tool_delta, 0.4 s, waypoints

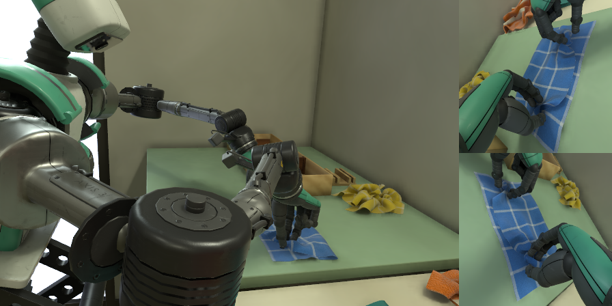R 129 352 668, 0 100 2, 57 -2 82, 15, tips 15 32 125, 23 62 125, 6 62 125, -10 40 64, -21 40 58. L 96 354 835, 2 100 -2, -87 2 50, 17, tips 15 -31 124, 24 -63 125, 6 -63 125, -10 -41 62, -21 -39 57. Base. Camera 377, 1 26 97, 100 -4 0

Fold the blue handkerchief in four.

R501495500500500501513t500494500i501507500m500506500r500500502l500500501 L500506500499500500514t500506500i500494500m500494500r500500503l500500501 B500500500
